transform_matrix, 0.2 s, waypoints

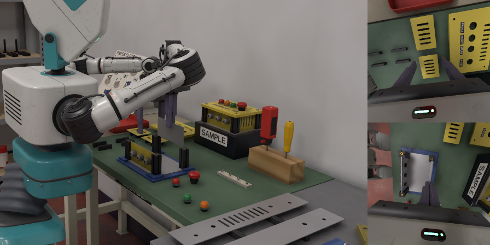R 454 -24 146, 0 1 -100, 100 4 0, 1. L 519 219 54, 0 0 -100, 100 3 0, 84. Base. Camera -399 -1337 598, 55 79 -27, 83 -56 3
right matrix: -0.038 0.999 -0.001 0.454 0.999 0.038 0.010 -0.024 0.010 0.000 -1.000 0.146; gripper: 0.001
left matrix: -0.034 0.999 0.003 0.519 0.999 0.034 -0.001 0.219 -0.001 0.003 -1.000 0.054; gripper: 0.084
base: 0.000 0.000 0.000

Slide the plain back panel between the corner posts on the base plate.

right matrix: -0.038 0.999 -0.001 0.454 0.999 0.038 0.010 -0.023 0.010 -0.001 -1.000 0.140; gripper: 0.000
